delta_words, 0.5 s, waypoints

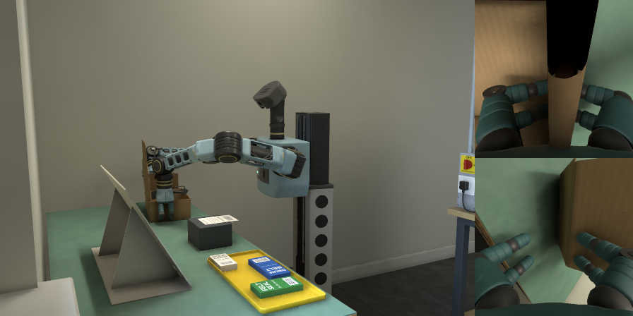R -374 399 1904, 21 67 -71, 19 -74 -64, 58, tips 18 -37 120, 19 37 120, -19 37 120, -19 -37 120. L -284 456 1607, -1 100 2, 28 2 -96, 3, tips 19 13 107, 19 -6 107, -19 -6 107, -19 13 107. Base. Camera 456, 0 13 99, 100 1 0

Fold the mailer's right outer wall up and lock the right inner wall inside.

R right 22 up 11 near 76 tipaway 6 tipleft 2 open 1t500500500i500500500m500501500 L down 6 tipaway 0 close 3t500487488i500517481m500517482r500481482 B500500500
